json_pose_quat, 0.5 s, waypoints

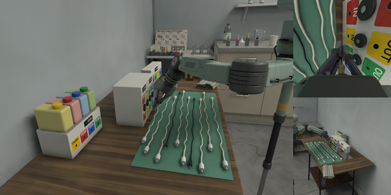R 753 -196 815, 46 -17 -87, 82 -29 49, 0. Base. Camera 873 717 1229, -8 -92 -37, -99 10 -4
{"arm": {"position": [0.753, -0.196, 0.815], "rotation": [0.209, 0.791, 0.557, 0.145], "gripper": 0.000}, "base": [0.000, 0.000, 0.000]}

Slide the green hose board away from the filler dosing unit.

{"arm": {"position": [0.773, -0.203, 0.772], "rotation": [0.211, 0.790, 0.557, 0.146], "gripper": 0.005}}
